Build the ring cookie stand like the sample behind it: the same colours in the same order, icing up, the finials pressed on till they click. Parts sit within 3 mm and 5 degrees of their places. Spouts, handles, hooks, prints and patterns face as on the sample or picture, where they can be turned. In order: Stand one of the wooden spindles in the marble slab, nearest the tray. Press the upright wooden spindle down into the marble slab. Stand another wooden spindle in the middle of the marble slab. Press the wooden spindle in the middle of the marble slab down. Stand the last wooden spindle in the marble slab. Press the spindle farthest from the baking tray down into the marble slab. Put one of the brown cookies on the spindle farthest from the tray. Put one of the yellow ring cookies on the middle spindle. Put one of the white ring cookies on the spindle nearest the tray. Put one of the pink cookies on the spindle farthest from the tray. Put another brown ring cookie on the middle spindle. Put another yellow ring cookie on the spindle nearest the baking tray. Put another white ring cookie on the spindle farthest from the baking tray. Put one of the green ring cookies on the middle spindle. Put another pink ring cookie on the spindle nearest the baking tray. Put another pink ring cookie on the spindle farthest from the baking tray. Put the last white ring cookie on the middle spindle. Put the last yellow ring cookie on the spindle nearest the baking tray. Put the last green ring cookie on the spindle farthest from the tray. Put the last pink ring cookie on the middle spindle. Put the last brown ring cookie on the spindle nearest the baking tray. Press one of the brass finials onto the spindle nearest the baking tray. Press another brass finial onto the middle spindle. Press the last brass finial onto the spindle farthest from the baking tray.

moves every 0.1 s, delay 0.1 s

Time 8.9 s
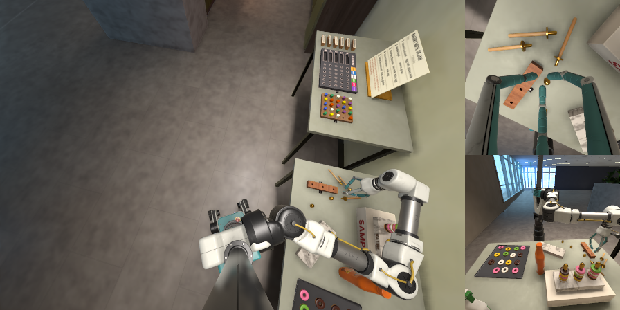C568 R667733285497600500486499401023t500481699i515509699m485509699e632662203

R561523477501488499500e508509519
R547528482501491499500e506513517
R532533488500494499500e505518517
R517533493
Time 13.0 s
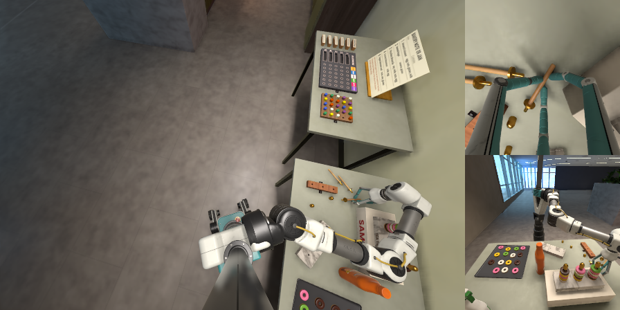C568 R693756276498600500503500400018t500495698i516513700m484513700e634669210

R498497500t500500503
R498489500t500503502
R498480499t500506499
R497467498499502500500t500508496e502490501
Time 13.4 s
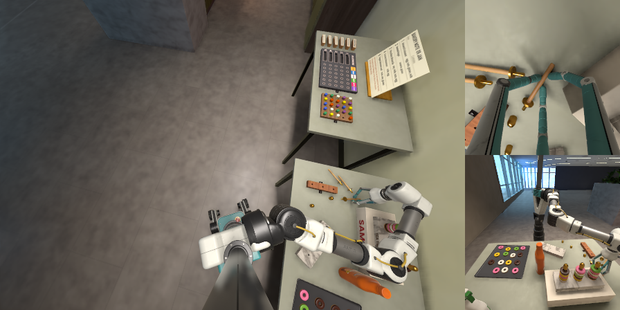C568 R693755276497600500503500400018t500492703i516510700m484510699e634669210

R494458496497504501500
R486453491492510502500t500497499
R478451485488516503500
R476456483486518503500
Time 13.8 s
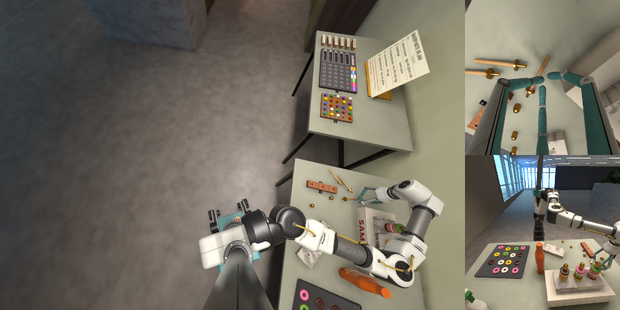C568 R691743275496600496498496400014t500495699i516509700m484509699e634664209

R482470487
hold
hold
R497497499
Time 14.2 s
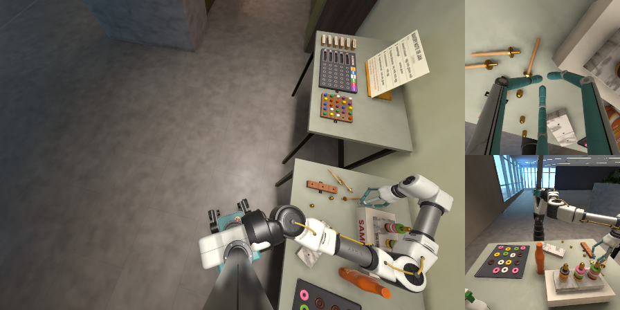C568 R686734270493599487485486402016t500493700i516509700m484509699e635656209

hold
hold
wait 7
R498488501500499500500t500490500i498499500m502499500
R498478503500496500500t500488500i500501500m500500501
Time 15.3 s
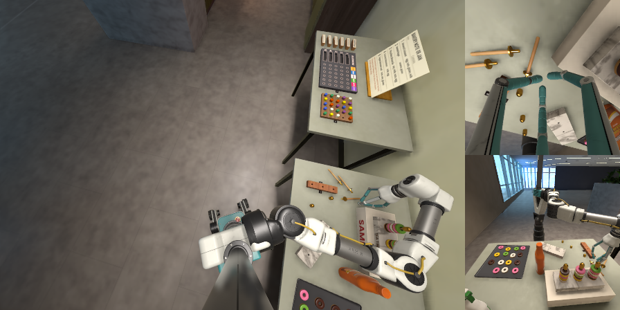C568 R686734270493599486484485402016t500493700i516509700m484509699e635656209

R495474509501487501500t500491500i501501500m499500500
R493479516503477502500
R490490524504466503500e505501513
R488500530505457504500e505506514
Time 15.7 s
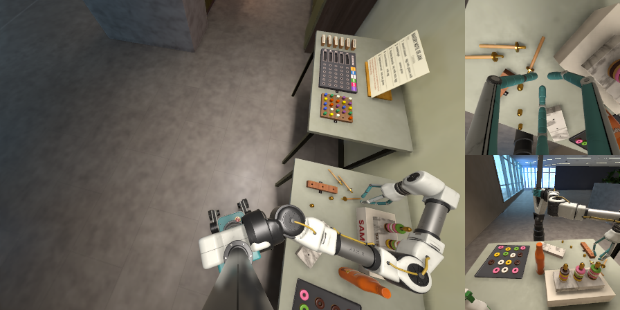C568 R685728273494599487498487401024t500482700i516509700m484509699e635653209

R486506534505452504500e506509517
R485510536505449504500e507509520
R484511538505448503500e508508522
R484512539505448503500e508508524
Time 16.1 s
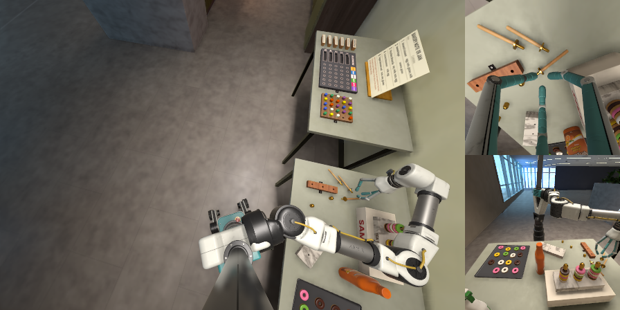C568 R681729283495599489546492412024t500482700i516509700m484509699e637654213

R484512541505448503500e508507526
R484513541505448502500e508507527
R483512542505448502500e507507526
R483512541504448502500e507507528
